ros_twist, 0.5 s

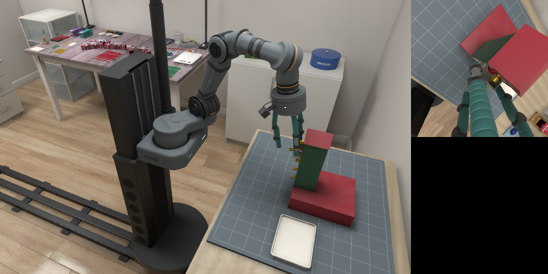R 526 -7 210, 23 0 -97, 97 0 23, 67. Base. Camera 561 -795 804, -32 73 -61, 92 40 0

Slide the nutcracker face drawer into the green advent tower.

twist: {linear: {x: -0.010, y: 0.000, z: -0.001}, angular: {x: 0.00, y: 0.00, z: 0.00}}
gripper: {position: 0.082}
cmd_vel: {linear: {x: 0.000, y: 0.000}, angular: {z: 0.000}}
